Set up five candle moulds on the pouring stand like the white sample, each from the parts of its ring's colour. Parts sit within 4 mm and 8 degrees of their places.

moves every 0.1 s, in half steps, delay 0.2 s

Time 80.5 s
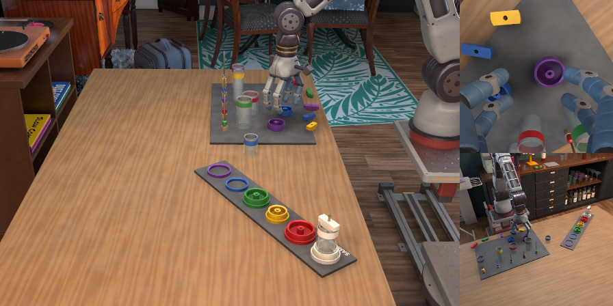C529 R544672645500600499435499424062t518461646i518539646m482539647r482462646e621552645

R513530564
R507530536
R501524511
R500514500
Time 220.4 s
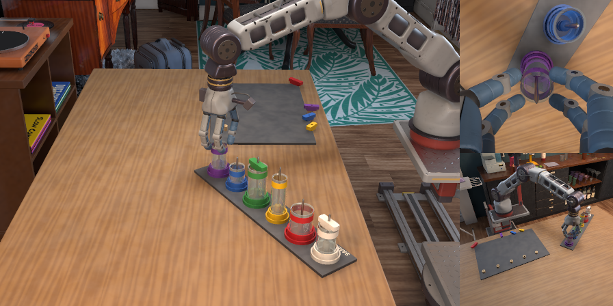C529 R499667571500600500457500410034t518474646i518524646m482525646r482476646e584587609

R535450581501506498500
R539468595501506498500
R541484599500506500500
R543494600500508500500
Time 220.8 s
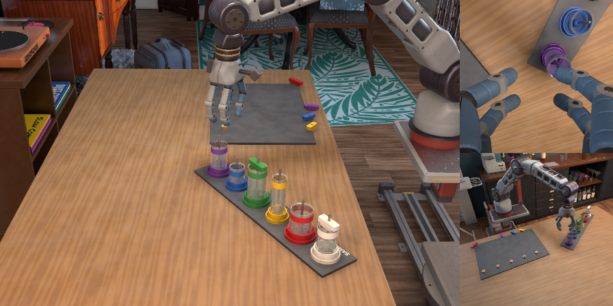C529 R505652585499600500453500412042t518471647i518529646m482529647r482471646e594572620

R543500603501508498500
R542504602501508498500
R542506602500508500500
R543510600500508500500
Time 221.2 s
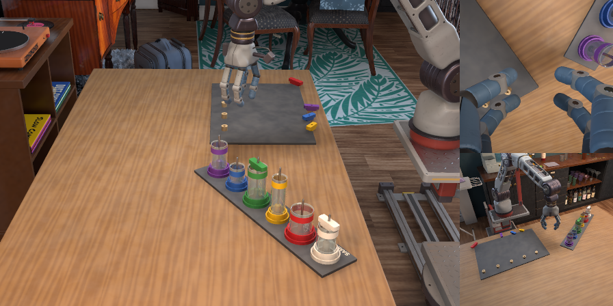C529 R513651604500600500449499414042t518471647i518529646m482529647r482471646e602564628

R543512600501508498500
R543514600501508498500
R540516601503510500500
R540518601503510500500
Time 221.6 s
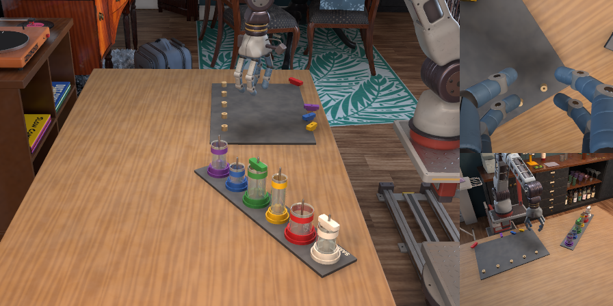C529 R523653629500600499443499417042t518471647i518529646m482529647r482471646e613556640

R541518599500510500500
R543520600500508500500
R543520600501508498500
R541522599501510498500
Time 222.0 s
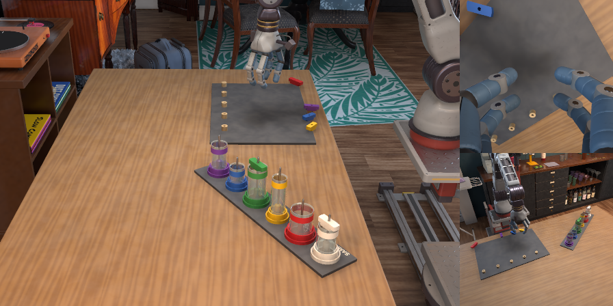C529 R531657648499600499438499421042t518471647i518529646m482529647r482471646e618553646

R541522599501510498500
R541522599501508498500
R540524598502508501500
R541526599502508501500
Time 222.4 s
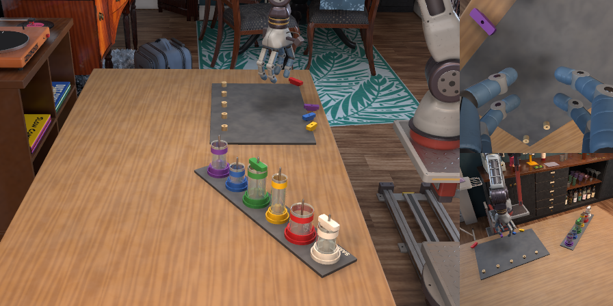C529 R541662673500600499432500426042t518471647i518529646m482529647r482471646e622552655

R541526599501508498500
R541528599501508498500
R540528598503506500500
R539530595501506498500
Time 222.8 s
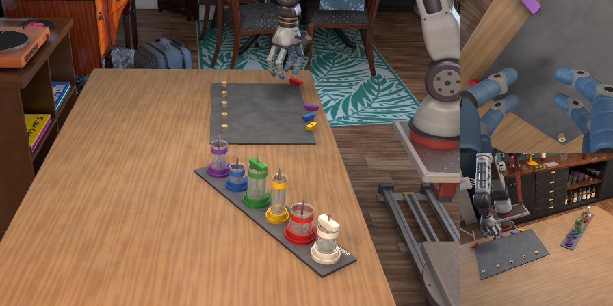C529 R549667692500600499429499430042t518471647i518529646m482529647r482471646e623552661

R539534592500506500500
R532536579
R525536558503502500500
R512532533
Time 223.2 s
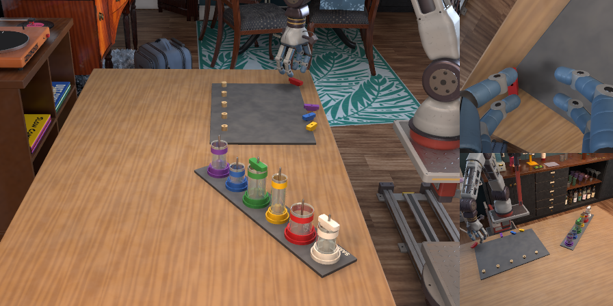C529 R558673712500600499425499433042t518471647i518529646m482529647r482471646e623555671

R504524511
R500514500500500500500
hold
hold
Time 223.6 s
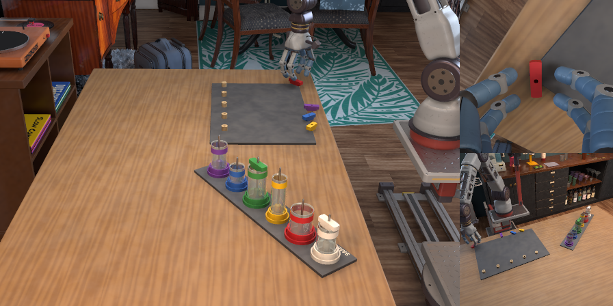C529 R561680721500600500425500434042t518471647i518529646m482529647r482471646e620557676

hold
R500502500t500504500i500497501m500496500r500502501
R499506502t500506500i500496501m500495500r500504501
R499510502t500506500i500496501m500495500
R500510500t500506500i500494500m500495500r500505500
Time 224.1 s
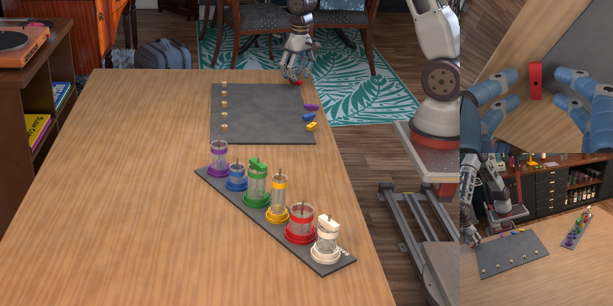C529 R562681721500600500425500434039t518473647i518528647m482528647r482472647e620558676

R500510500t500506500i500494500m500495500r500506500
R500510500t500506500i500494500m500495500r500506500
R500510500t500506500i500494500m500495500r500506500
R500510500t500506500i500494500m500495500r500506500
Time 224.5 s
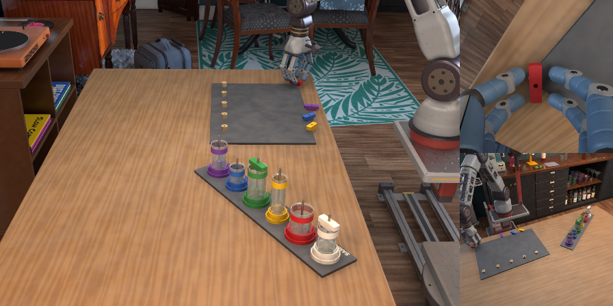C529 R561684721500600500425500434025t518481647i518522647m482522647r482478647e619558677

R500508500t500506500i500494500m500495500r500506500
R500504500t500506500i500494500m500494500r500506500
Rt500500499i500499500m500494500r500506500
Rt500502499i500496499m500499500r500502499
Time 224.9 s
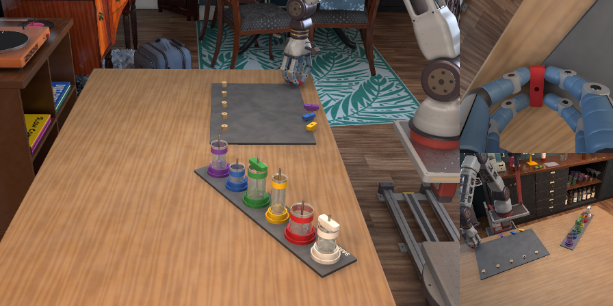C529 R561685721500600500425500434013t518487647i518516648m482516647r482485647e618559678

Rt500507497i500490496m500493497r500508497
R500494500t500512496i500484494m500487494r500514494
R500478497500502500500t500514494i500480491m500483492r500518492
R499464476
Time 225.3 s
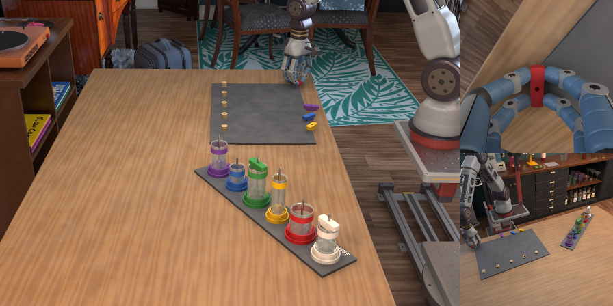C529 R561685721500600500425500434011t518488647i518516647m482514647r482486647e618559678

R494460439
R493464413i500481492
R491470399
R492476394
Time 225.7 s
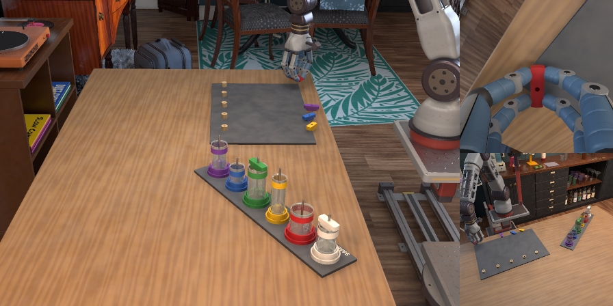C529 R561678712500600500424500435010t518489647i518515647m482514646r482487647e622556673

R492478391500502500500
R492478391
R491480393497502500500
R492480394497502500500
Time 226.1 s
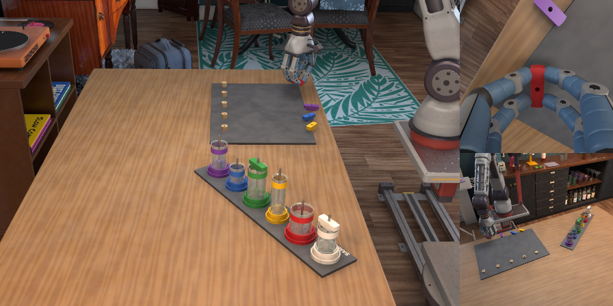C529 R559672689500600501424500435010t518489647i518515647m482514646r482487647e627551660

R491480393
R491482393
R491484393498502499500
R491482393
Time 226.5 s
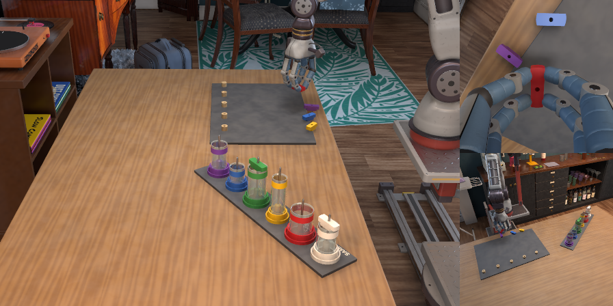C529 R557668666500600501423500436010t518489647i518515647m482514646r482487647e631548651

R491482393499502502500
R492482391
R492482391497502500500
R491484393
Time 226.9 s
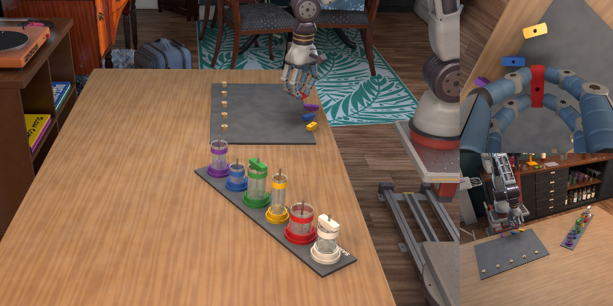C529 R555664639500600501422500437010t518489647i518515647m482514646r482487647e634548643

R491484393498502499500
R491484393
R492486391497502500500
R492486391497502500500
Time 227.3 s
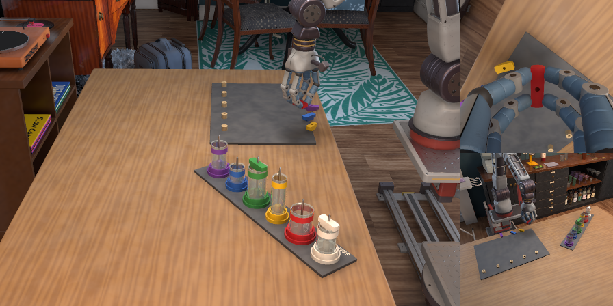C529 R553660616500600501421501439010t518489647i518515647m482514646r482487647e631549636

R491486393500504500500
R491486393
R491486393497502500500
R492486391
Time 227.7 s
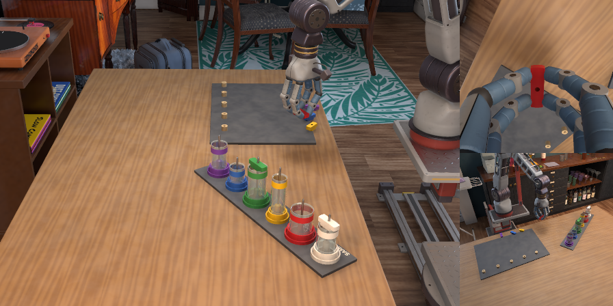C529 R551658595500600501420501440010t518489647i518515647m482514646r482487647e628550630

R492488391
R492488391500502500500
R489488392
R489490392
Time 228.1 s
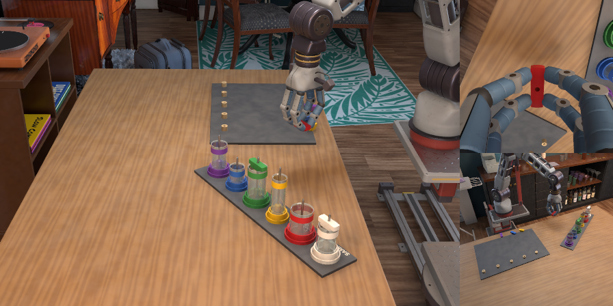C529 R549655571500600501419500441010t518489647i518515647m482514646r482487647e623554620

R492492391497502500500
R492492391
R491494393
R492496391500502500500
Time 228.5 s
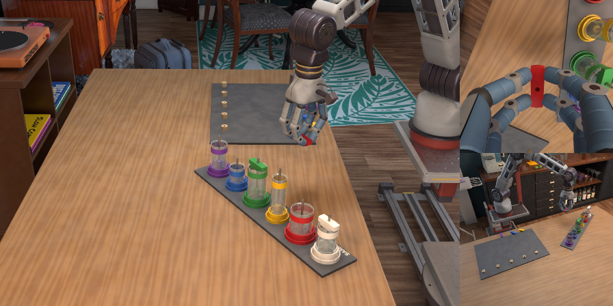C529 R547652544500600500418500442010t518489647i518515647m482514646r482487647e616563604

R492498391
R492502391
R491508393
R492520407499502502500
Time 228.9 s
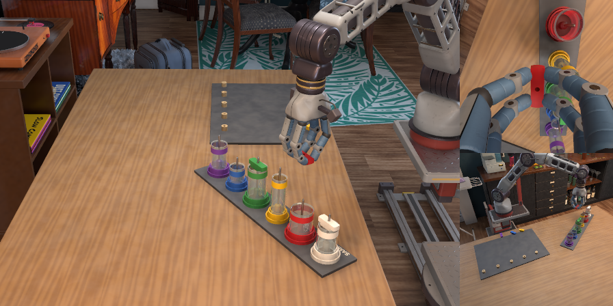C529 R545652524500600501418501443010t518489647i518515647m482514646r482487647e611572593

R493534431
R495536458
R496532482
R498520496
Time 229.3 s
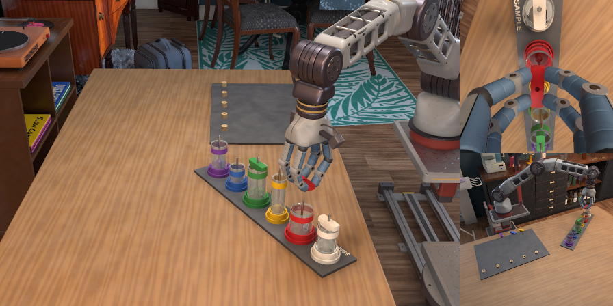C529 R544657506500600501417500444010t518489647i518515647m482514646r482487647e605588579

R500508500
hold
hold
R502502501498498499500
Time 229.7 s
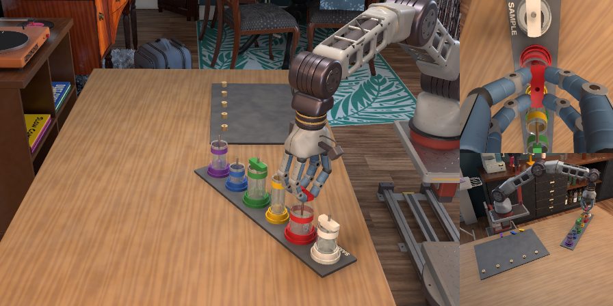C529 R543661505499600501417500444010t518489647i518515647m482514646r482487647e605591577

R502506501498496499500
R500510503498494499500
R503510502
R503510502500496500500
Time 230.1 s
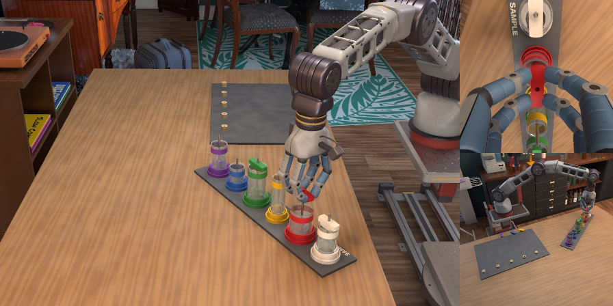C529 R544662505500600500419500441010t518489647i518515647m482514646r482487647e605590577

R500510500
R498512499500500500500
R500512500
R500510500
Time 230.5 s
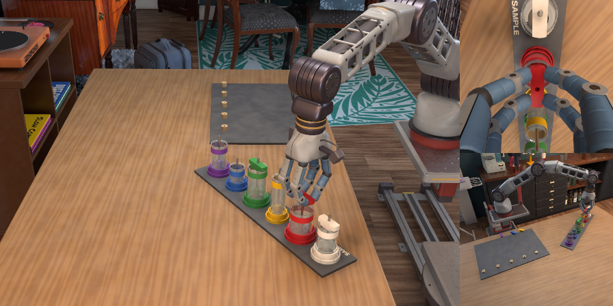C529 R544664505500600500420500440010t518489647i518515647m482514646r482487647e605590577

R500510500
R500512500
R500512500
R500510500
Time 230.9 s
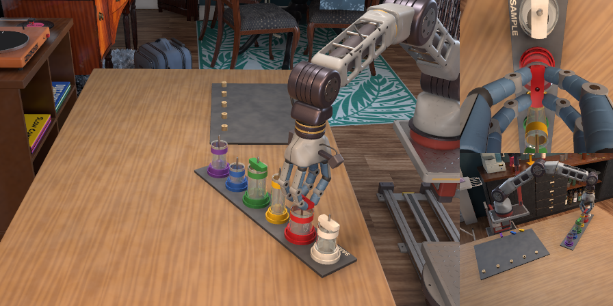C529 R544666505500600500420500440010t518489647i518515647m482514646r482487647e604591577

R500510500
R500510500
R500512500
R500510500
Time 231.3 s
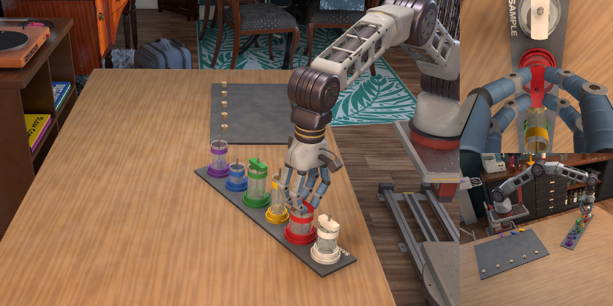C529 R544669505500600500420500440010t518489647i518515647m482514646r482487647e604591577

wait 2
R500502500t500507497i500489496m500491496r500509496
Rt500501500i500499500m500499500r500501500
R500500500t500499500i500501500m500501500r500499500
hold
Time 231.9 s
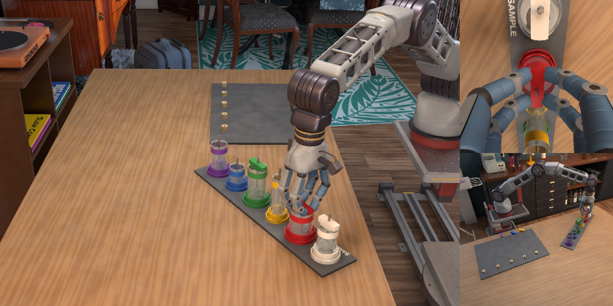C529 R544670505500600499420500440010t518488647i518515647m482514646r482487647e604591577

R500498500t500499500i500501500r500499500
R500494500m500501500
R500482500t500496500i500504500m500504500r500496500
R502464504500496500500t500491499i500507499m500508499r500492499
R504440518500488500500t500489499i500509499m500510499r500490499
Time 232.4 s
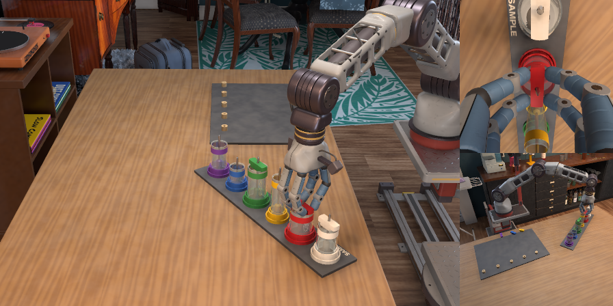C529 R544669505500600500420500440015t518486647i518517647m482516647r482485647e604591577

R505424535500480500500t500489500i500510500m500511500r500489500
R508434560500474500500i500507500
R511454580500472500500t500496500i500503500m500504500
R513472590502468501500m500501500
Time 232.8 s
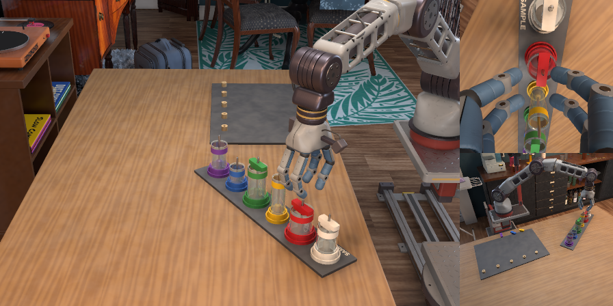C529 R545657509500600499425500434035t518475646i518526647m482525646r482475646e606585581

R515486591503466500500
R514494588501466498500
R511500586500466500500
R512504584500466500500
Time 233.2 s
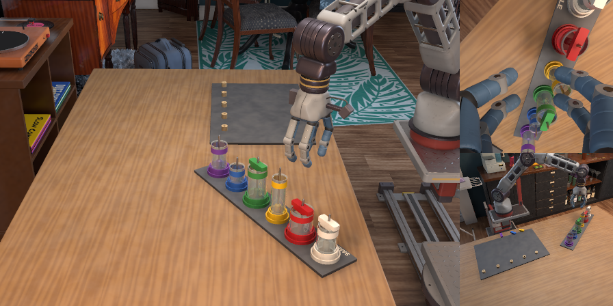C529 R547650527500600500443500418042t518471647i518529647m482529646r482471647e613570594

R512506581503466500500
R512508578503464500500
R510510577500464500500
R510510577500464500500
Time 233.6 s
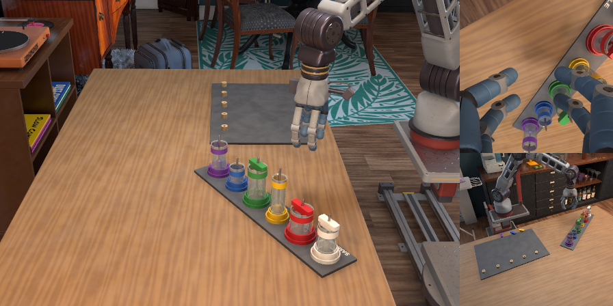C529 R550651546500600499466499406042t518471647i518529647m482529646r482471647e618561606

R512510576503464500500
R510512574503466500500
R510514574500466500500
R511516573500464500500
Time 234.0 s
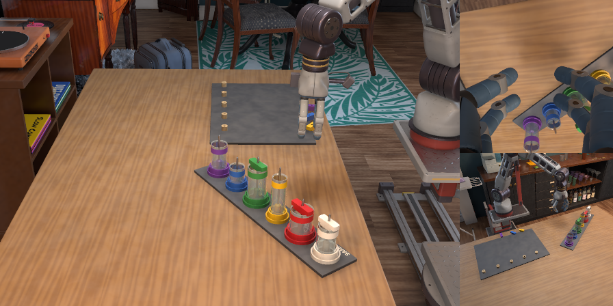C529 R553653562500600499492499400042t518471647i518529647m482529646r482471647e623555616

R510516574503464500500
R510518574503464500500
R512518576502464501500
R512520578500466500500
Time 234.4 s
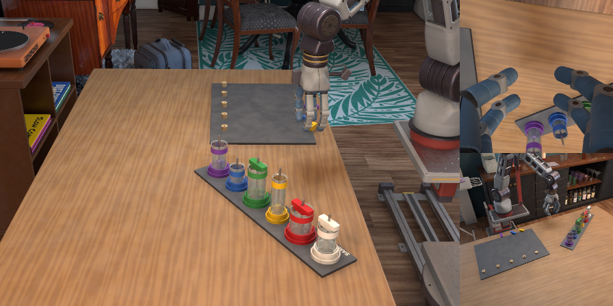C529 R555656579500600499519499402042t518471647i518529647m482529646r482471647e627552623

R512522578501466498500
R511524580503464500500
R511524583502464501500
R511528586500466500500
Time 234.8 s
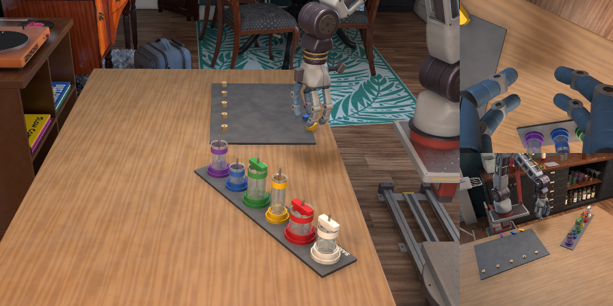C529 R557661595500600499544499410042t518471647i518529647m482529646r482471647e631549630

R513532587500468500500
R514538588502470501500
R514542585503472500500
R509548569503476500500
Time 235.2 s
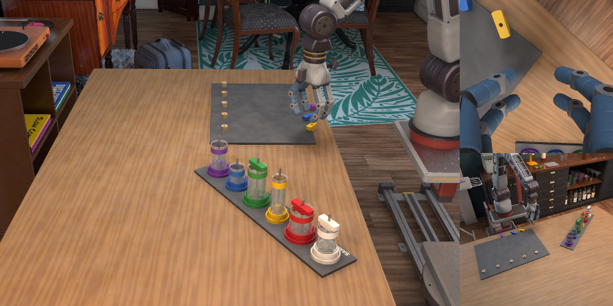C529 R560667614500600499565499424042t518471647i518529647m482529646r482471647e633548636

R505548548502484501500
R503538522502492501500
R501528506500496500500
R500514500
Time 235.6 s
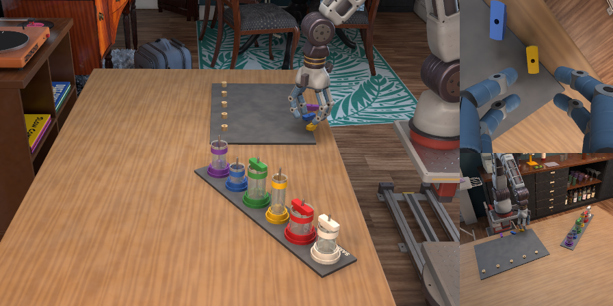C529 R562678630500600500578500437042t518471647i518529647m482529646r482471647e629549640

R500504500
hold
hold
R500502500t500503500i500496500m500497500r500504500
R500506500t500505500i500495500m500496500r500505500
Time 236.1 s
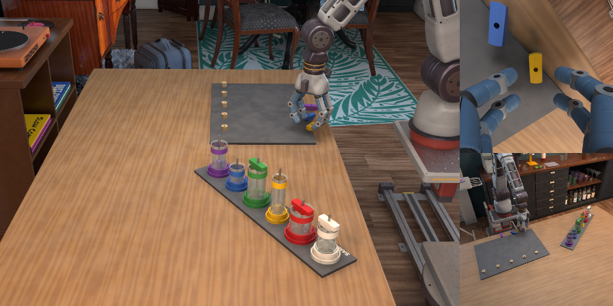C529 R562681630500600499579500438042t518471647i518529647m482529646r482471647e628549639

R500510500i500495500m500496500r500505500
R500510500t500505500i500495500m500496500r500505500
R500510500t500505500i500495500m500496500r500505500
R500510500t500505500i500495500m500496500r500505500
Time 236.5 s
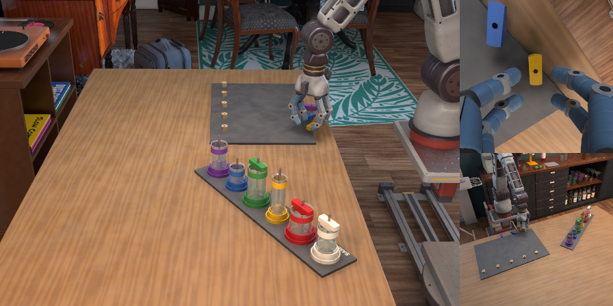C529 R562682630500600500579500438031t518477646i518524647m482525646r482476647e626550639

R500510500t500505500i500495500m500496500r500505500
R500510500t500505500i500495500m500496500r500505500
R500508500t500505500i500495500m500496500r500505500
Rt500505500i500495500m500496500r500505500
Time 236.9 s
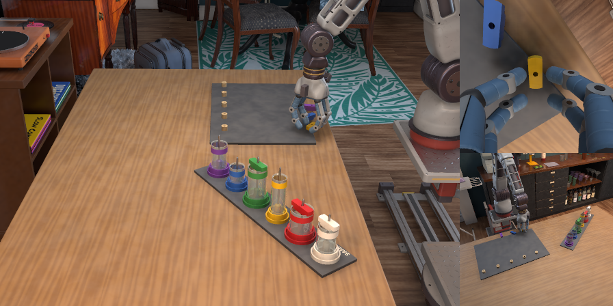C529 R562684630500600500579500438020t518482646i518519647m482521646r482482647e625550639

Rt500505500i500495500m500496500r500505500
Rt500499500i500499500m500496501r500505500
Rm500496501r500505500
R500492500i500500499m500495500r500505500
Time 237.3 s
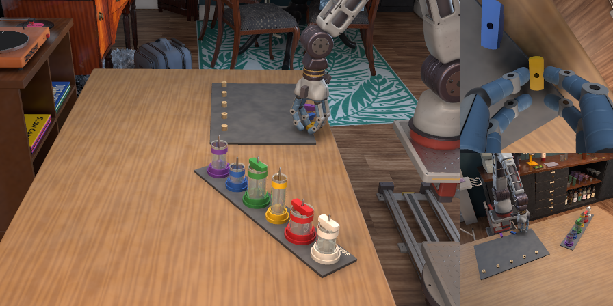C529 R562685630500600500579500438013t518486647i518515647m482516646r482488647e624551639

R498476496501502498500m500494500r500506500
R491464475501508498500t500501500m500494500r500505500
R484462444500520500500m500494500
R477464423500528500500m500494500
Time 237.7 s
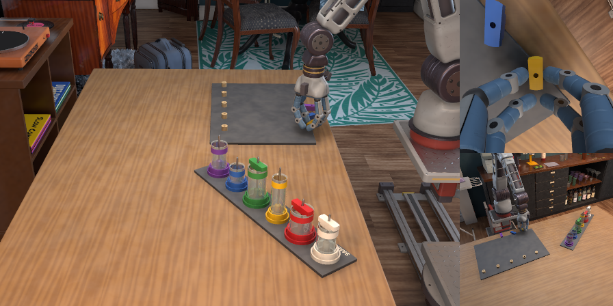C529 R562681628500600500577500436015t518484647i518516647m482510647r482494647e627550639

R476466417500534500500t500505498i500494498m500494497r500506497
R477470420500536500500t500508497i500488496m500490494r500512494
R477472426497536500500t500510496i500485494m500487492r500516492
R478474431497536500500i500486495
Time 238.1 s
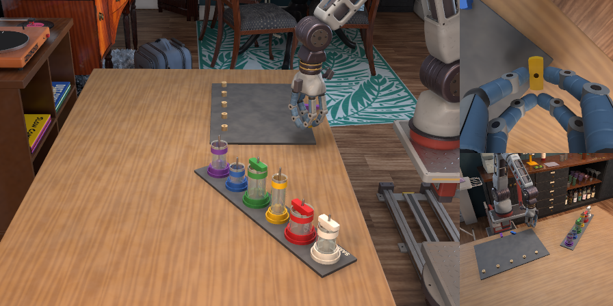C529 R557673611500600501559500420012t518486646i518514646m482507647r482495647e627550633

R481474434498538499500m500487494
R480476435500538500500
R480478438500538500500
R482478439498538499500
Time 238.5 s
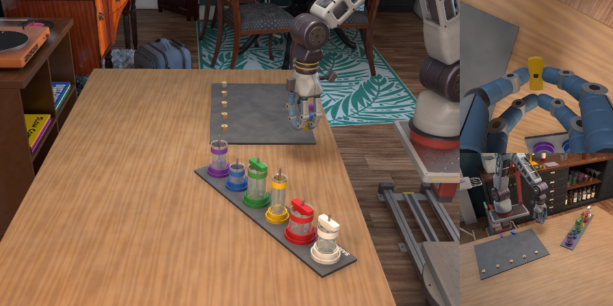C529 R553668598501600500538500408011t518486646i518514646m482507646r482496646e625552629

R482478439497538500500
R482478439499538502500
R482480442500536500500
R482480442498536499500
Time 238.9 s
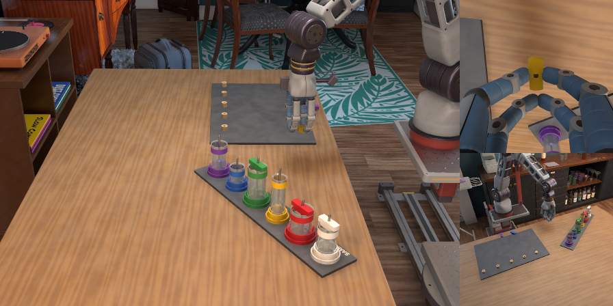C529 R548663583500600500507500400011t518486646i518514646m482507646r482496646e621554622

R482480439498538499500
R482478439500538500500
R483480441500538500500
R482480439500538500500
